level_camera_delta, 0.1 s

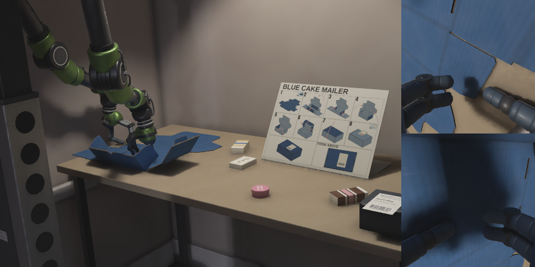R -284 630 2008, -34 87 35, -70 -48 52, 32, tips 0 -24 127, 12 25 130, -12 25 130. L -358 624 2223, 50 85 -19, -79 53 31, 34, tips 0 26 130, 12 -25 130, -12 -25 130. Base. Camera 1423, -2 26 96, 100 7 0

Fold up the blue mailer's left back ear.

R499513496501500502523t500477508i500500500m500500500 L503507498500500500501t500500499i500500500m500500500 B500500500
